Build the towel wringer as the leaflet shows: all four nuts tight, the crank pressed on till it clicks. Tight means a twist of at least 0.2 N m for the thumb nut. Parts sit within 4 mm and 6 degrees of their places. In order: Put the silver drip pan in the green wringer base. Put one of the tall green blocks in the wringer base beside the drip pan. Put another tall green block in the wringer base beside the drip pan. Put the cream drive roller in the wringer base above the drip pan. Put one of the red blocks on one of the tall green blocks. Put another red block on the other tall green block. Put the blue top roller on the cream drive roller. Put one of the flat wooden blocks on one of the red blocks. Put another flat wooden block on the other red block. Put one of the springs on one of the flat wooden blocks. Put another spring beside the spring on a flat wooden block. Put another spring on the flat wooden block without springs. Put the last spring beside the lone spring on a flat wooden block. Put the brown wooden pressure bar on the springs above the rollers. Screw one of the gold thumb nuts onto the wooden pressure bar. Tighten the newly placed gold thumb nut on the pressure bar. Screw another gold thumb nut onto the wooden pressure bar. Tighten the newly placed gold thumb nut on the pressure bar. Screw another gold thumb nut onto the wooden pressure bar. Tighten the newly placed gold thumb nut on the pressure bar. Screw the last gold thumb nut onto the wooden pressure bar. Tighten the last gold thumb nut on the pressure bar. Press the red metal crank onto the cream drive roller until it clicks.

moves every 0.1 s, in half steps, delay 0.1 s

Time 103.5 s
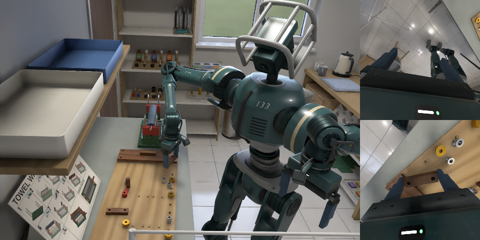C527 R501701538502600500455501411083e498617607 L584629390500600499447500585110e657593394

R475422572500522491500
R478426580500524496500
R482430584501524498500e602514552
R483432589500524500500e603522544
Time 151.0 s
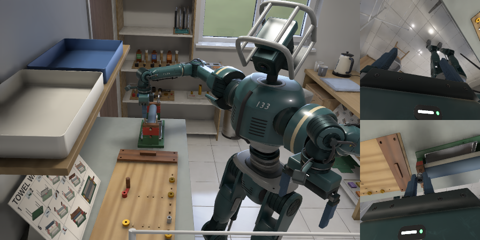C527 R465673590500600501496499600016e530619627 L584628390500600499447500585110e657594394

hold
hold
R500518500
R500534500
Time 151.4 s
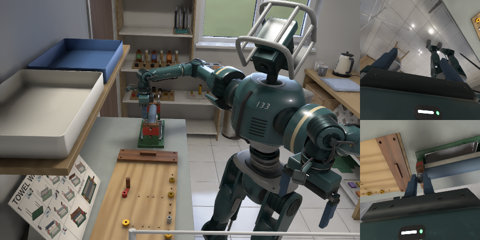C527 R465674590500600501496499600016e530619627 L584628390500600499447500585110e657594394

R499534502e500504500
R500522500e502504501
R500514500e502502501
R500510500500500500512e500500500
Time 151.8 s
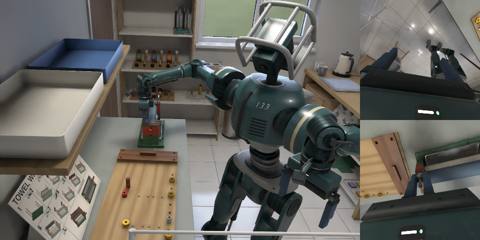C527 R465681590500600501496499600016e530619627 L584628390500600499447500585110e657594394

R500506500e500500500
Re502500501
hold
hold
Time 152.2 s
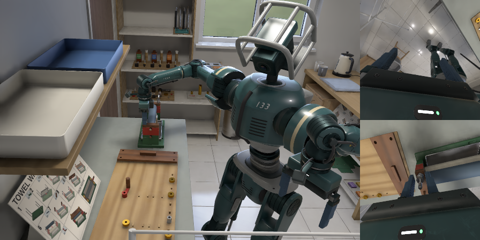C527 R465682590500600501496499600028e530619627 L584629390500600499447500585110e657594394

hold
R500456500
R500412496
R508404473
R516426448501500498504e477500492
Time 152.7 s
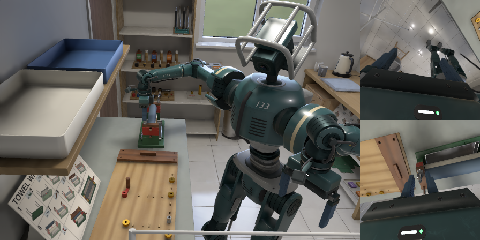C527 R465673590500600500496500600028e530619627 L584628390500600499447500585110e657594394

R521462422e466500487
R527496405
R530518397
R530526397498502499500
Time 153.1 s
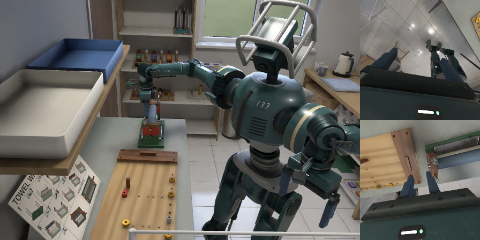C527 R469663575500600501497499600032e524618625 L584628390500600499447500585110e657594394

R528530398
R529534399
R529536399
R528536398
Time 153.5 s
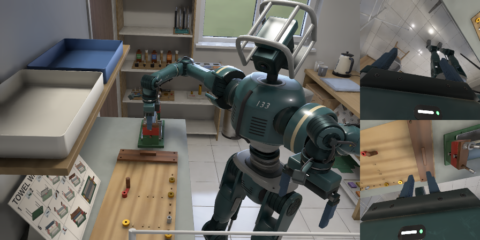C527 R476670553500600501497499600032e512614618 L584628390500600499447500585110e657594394

R528536398500502500500
R529536401
R529538401e429490414
R529538401
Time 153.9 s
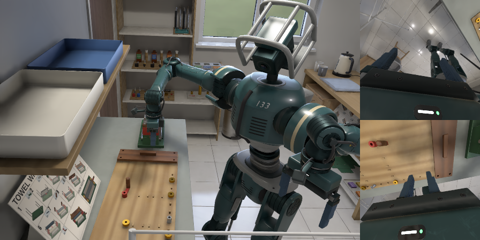C527 R482677532500600501498499600032e495612604 L584628390500600499447500585110e657594394

R526536402497502501500
R529536401
R529536401
R527536400
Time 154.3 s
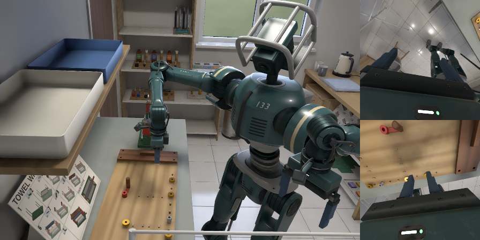C527 R488686511500600501499499600032e482612583 L584628390500600499447500585110e657594394

R527538400500502500500e474514390
R529538401
R529536401
R529536401
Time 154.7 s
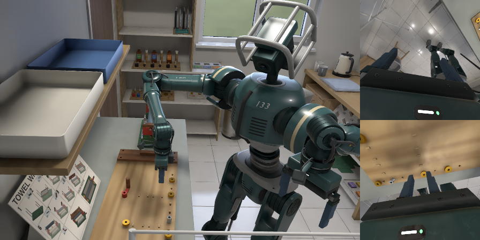C527 R494694490500600501500499600032e477615558 L584628390500600499447500585110e657594394

R528536403
R528536403498502499500
R524532412
R518526429
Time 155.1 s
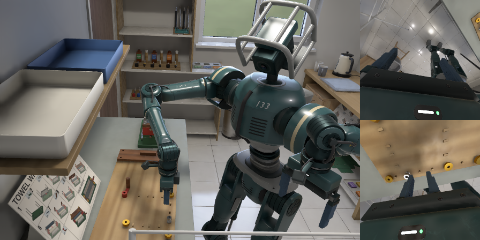C527 R500702469500600501501499600032e479622536 L584628390500600499447500585110e657594394

R509514460
R504504486
hold
hold
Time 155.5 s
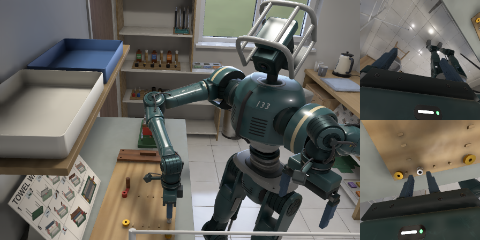C527 R503705459501600501501499600032e482626527 L584629390500600499447500585110e657594394

hold
hold
R497520501e502502496
R497540501
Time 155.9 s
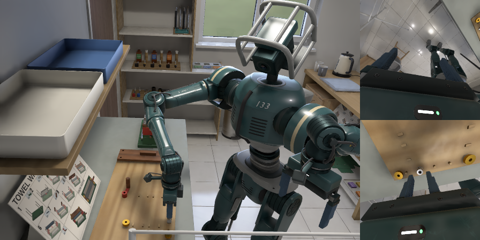C527 R503705459500600500501500600032e482626527 L584628390500600499447500585110e657594394

R498548499
R500544500
R500528500
hold
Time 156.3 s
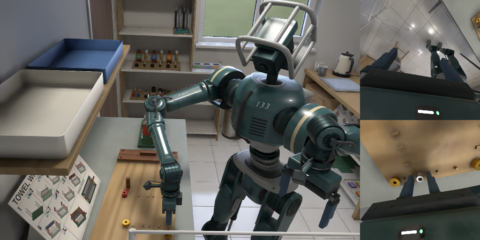C527 R503715459501600501501499600032e484630526 L584628390500600499447500585110e657594394

hold
R500498500500500500468
hold
hold
hold
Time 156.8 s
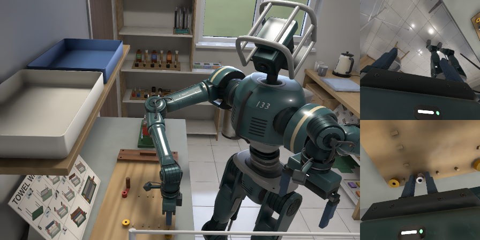C527 R503715459501600501501499600021e484631525 L584629390500600499447500585110e657594394

hold
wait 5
R502500501
hold
hold
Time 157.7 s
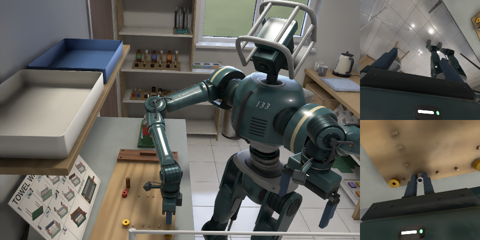C527 R503715459501600501501499600016e484630525 L584628390500600499447500585110e657594394

hold
R500482500
R501458503
R499430513
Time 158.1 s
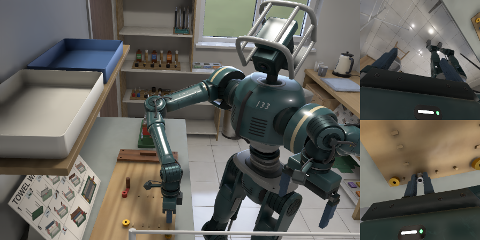C527 R503713459500600500501500600016e483630526 L584629390500600499447500585110e657594394

R495414531
R490416557
R488432580
R487446593500498500500
